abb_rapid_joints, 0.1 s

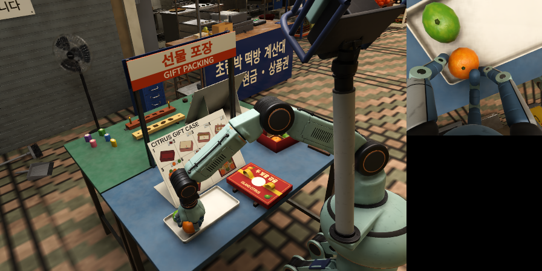R joints -62 48 74 -21 60 -143, 285 511 42, 11 -14 -98, -80 -61 0, 42, tips 0 -60 150, 10 9 148, 12 -6 126. Torso joints 221. Base. Camera -350 893 877, 69 -50 -52, -63 -77 -9
MoveAbsJ [-62.5,47.6,74.3,-21.3,59.6,-143.0], vmax, fine, tool0;
g_MoveTo 41.6;
Set_thumb [0.0,-60.3,149.6];
Set_index [9.7,8.8,147.7];
Set_middle [11.6,-5.9,125.9];
Set_torso [221.4];
Set_base [0.0,0.0,0.0];

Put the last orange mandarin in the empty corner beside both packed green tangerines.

MoveAbsJ [-62.7,45.9,74.0,-20.8,61.5,-143.6], vmax, fine, tool0;
g_MoveTo 25.9;
Set_thumb [0.0,-47.6,150.0];
Set_index [6.7,0.8,144.8];
Set_middle [7.6,-5.8,127.9];
Set_base [0.0,-0.1,0.0];
